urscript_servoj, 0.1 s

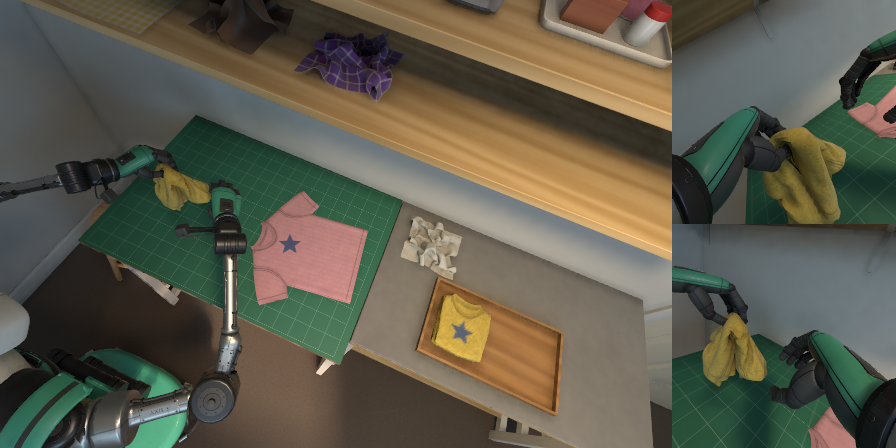R joints 112 60 -66 88 107 -48 8, 686 -198 190, 22 56 -80, 85 29 44, 44, tips 15 18 124, 21 77 126, 4 76 125, -13 77 121, -27 79 110. L joints 120 24 -73 87 52 -59 56, 709 -47 205, 42 -30 -85, -84 22 -50, 0, tips 15 -47 121, 21 -62 126, 4 -60 125, -13 -55 122, -27 -57 109. Torso joints 80. Base. Camera 325 -625 1007, 48 9 -87, 39 -91 12
servoj([1.9511, 1.0543, -1.1548, 1.5408, 1.8729, -0.8364, 0.1443]) # right
rq_move(139) # right
set_thumb([0.015, 0.018, 0.124]) # right
set_index([0.021, 0.077, 0.126]) # right
set_middle([0.004, 0.076, 0.125]) # right
set_ring([-0.013, 0.077, 0.121]) # right
set_little([-0.027, 0.079, 0.110]) # right
servoj([2.1007, 0.4173, -1.2798, 1.5124, 0.9043, -1.0312, 0.9789]) # left
rq_move(255) # left
set_thumb([0.015, -0.047, 0.121]) # left
set_index([0.021, -0.062, 0.126]) # left
set_middle([0.004, -0.060, 0.125]) # left
set_ring([-0.013, -0.055, 0.122]) # left
set_little([-0.027, -0.057, 0.109]) # left
set_torso([0.080])
set_base([0.000, 0.000, 0.0000])

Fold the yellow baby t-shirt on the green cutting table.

servoj([1.9504, 1.0157, -1.1516, 1.4709, 1.9129, -0.8820, 0.1808]) # right
rq_move(122) # right
set_thumb([0.015, 0.013, 0.124]) # right
set_index([0.021, 0.081, 0.126]) # right
set_middle([0.004, 0.080, 0.125]) # right
set_ring([-0.013, 0.081, 0.121]) # right
set_little([-0.027, 0.083, 0.109]) # right
set_thumb([0.018, -0.066, 0.111]) # left
set_index([0.020, -0.044, 0.119]) # left
set_middle([0.005, -0.052, 0.122]) # left
set_base([0.000, 0.000, -0.0002])
